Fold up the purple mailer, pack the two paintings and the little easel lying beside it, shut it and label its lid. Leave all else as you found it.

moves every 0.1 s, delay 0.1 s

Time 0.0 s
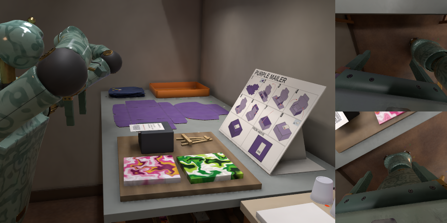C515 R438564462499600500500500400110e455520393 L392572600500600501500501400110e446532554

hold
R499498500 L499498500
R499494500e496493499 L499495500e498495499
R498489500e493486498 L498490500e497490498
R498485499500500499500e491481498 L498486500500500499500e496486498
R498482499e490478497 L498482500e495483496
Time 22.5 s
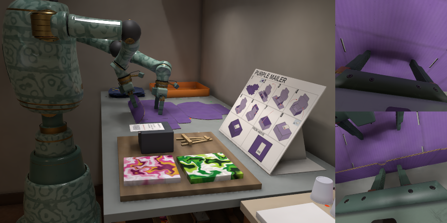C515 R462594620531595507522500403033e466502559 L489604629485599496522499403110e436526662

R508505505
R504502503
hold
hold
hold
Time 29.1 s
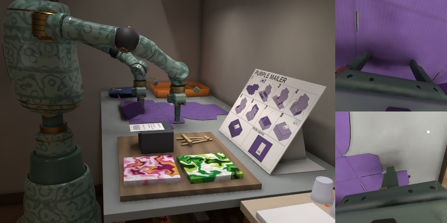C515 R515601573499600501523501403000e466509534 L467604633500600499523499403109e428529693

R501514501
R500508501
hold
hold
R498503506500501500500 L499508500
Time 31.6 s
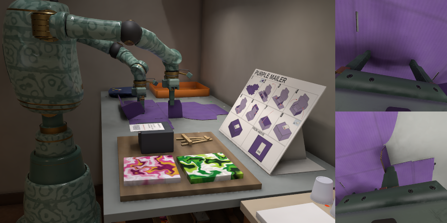C515 R507588603500600500521500402000e467503550 L467604633500600499523499403109e428529692

R495528525
R497526517
R499520509
R500511503
R501504500
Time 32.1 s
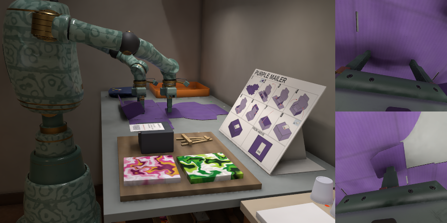C515 R505600613500600500521500402000e463514564 L467604633500600499523499403109e428529692

hold
R501501500
hold
hold
hold
R500499500 L499507500
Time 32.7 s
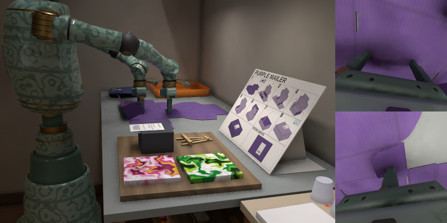C515 R505601614500600500521500402000e463515564 L467604633500600499523499403109e428529692

R498490502 L497497502
R494479505 L494484506501501500487
R485473511 L488468513
R476474517500500500516 L479459520500501500472
R469485520500500502500 L471463528
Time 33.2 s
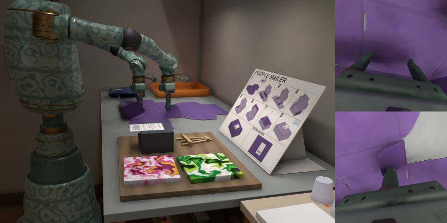C515 R502593616500600500521500402000e465508562 L464597636500600500522500402096e428525698

R467497520499500504540 L465470533500500501468
R470507517499500507533 L458478531e472488539
R475512512498500509538 L453485527500500501476e470493534
R479517508498500509500 L449494520e470498529
R484521507499500508532 L448504515500500501492
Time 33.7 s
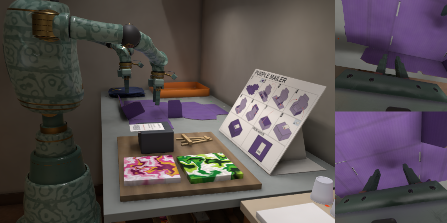C515 R487592625491600498521500402078e463507567 L444582652501600499521499402015e415516718

R490523504499500505500 L458519511
R495522502 L473532510501500501495
R499518500 L495533511
R500514499 L513527513
R500508500 L526511514
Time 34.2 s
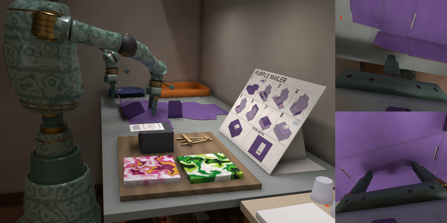C515 R482604627483598496521500402110e459517573 L427593659500600500521500402000e404521725

R500509500500500500500 L535496514
L540489507
L540489497
L538491485
L533495475
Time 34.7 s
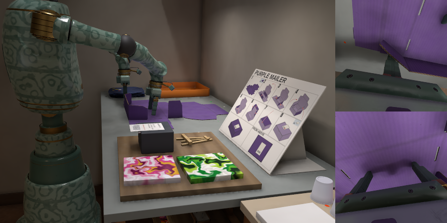C515 R482604628483599497521500402109e459517574 L444593663499600500521500402000e409518723

L524499467
L514502462
L502505460
L491505463e512513478
L486504472
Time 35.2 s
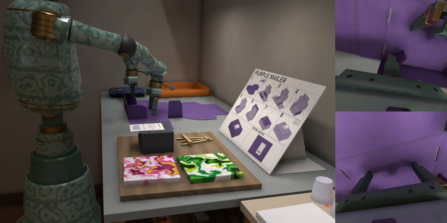C515 R482604628483599497521500402109e459517574 L454593645499600500521501402000e423521708

L487503482
L493502491
R500507499 L498499497
R500500499 L501489501
R500492496500500499500 L504477505
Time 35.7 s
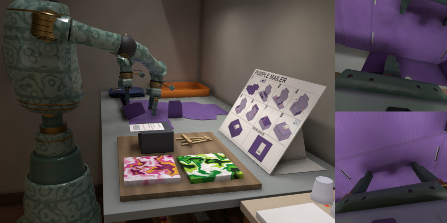C515 R482604628483599497521500402109e459517574 L449594636500600500521500402000e425524703

R502483486501500495500 L508469512
R504478475502500490500 L512468520
R506483465503500487500 L521479531
R506488459504500484500 L528492542
R500490462504500482500 L531499547e486494519
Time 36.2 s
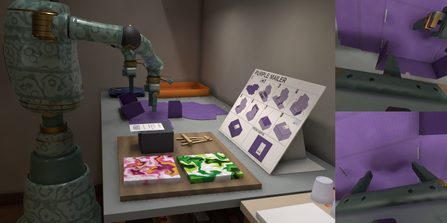C515 R484596618497600499521500402110e466507558 L455580645500600500521500402000e424514710

R490491469504500481500 L531501548e488497514
R480496479504500480500e500490478 L531507546
R476501489504500480500 L531514544
R487513497503500486500 L531523541
R503522502502500493500 L531529539
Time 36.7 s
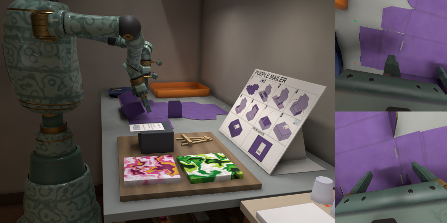C515 R478593603533594507521500402110e467498542 L473583670499600499521499402000e419512716

R513521503501500497500 L529533536
R514516502 L525533531
R508516501 L516530520
R505512501 L508525510
R502507501 L503519503
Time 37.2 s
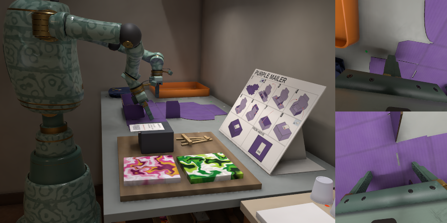C515 R482603604539592508521500402110e467506544 L487600687499600499521499402000e422520710

L501514500
R501507500 L501508500
hold
L501502500
hold
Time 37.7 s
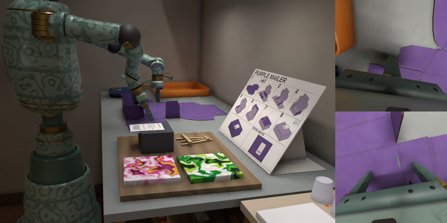C515 R482603604540591508521500402110e467506545 L487606688500600499521499402000e423523707

L501502499
R500508500 L500502496
R499509499 L499502492500501500500
L498502488
L498502487
L499502491
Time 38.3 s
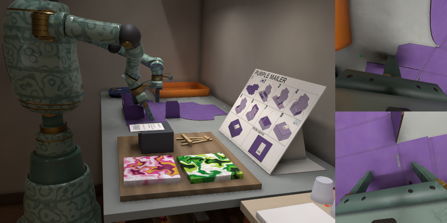C515 R482603604540591509521500402110e467506545 L487605686500600500521500402000e423523707

hold
L499499492
L499495492
L499490492
L500488491
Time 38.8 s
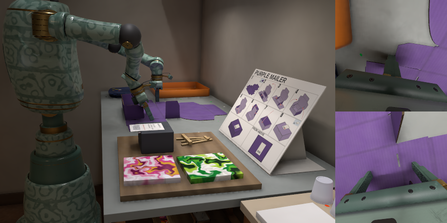C515 R482603604540591509521500402110e467506544 L486604686500600501521501402000e423522707

L500487490
L500486490
L501481485
L502477480
L504476471
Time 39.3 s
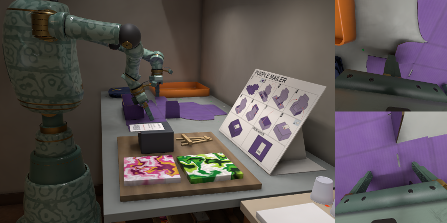C515 R482603604540591509521500402110e467506544 L487595683500600501521501402000e423518709

L506480463
L507489457e513500481
L509499457e514506476
L509505461
L508513463
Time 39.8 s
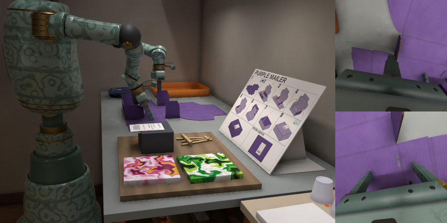C515 R482603604540591509521500402110e467506545 L491588663500600500520500402000e429515701

R499509499 L507522468
L506528474
L505525483
L503520491
L501511496
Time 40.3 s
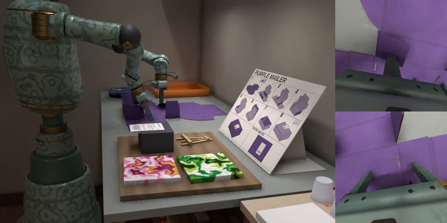C515 R482603604540591509521500402110e467506545 L493600650499600500521500402000e434522686

hold
L502501496
L503500492500500500517
L504499486
L505498483501500499538
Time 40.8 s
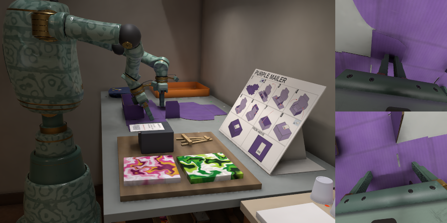C515 R482603604540591509521500402110e467506544 L494601646500600499521500402017e435523682

L506494487501500498500
L506489497501500496527
L506484513501500493500
L505481528501500492493
L505481537
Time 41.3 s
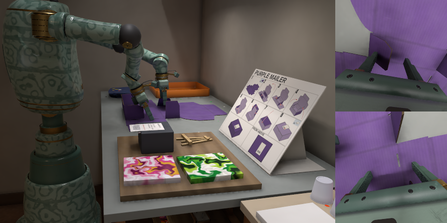C515 R482603604540591509521500402110e467506545 L497595646508600502521500402073e436520682

L505484539500500498500e491492528
L503488532500500500493e493495520
L502492523
L502496512500500501493
hold
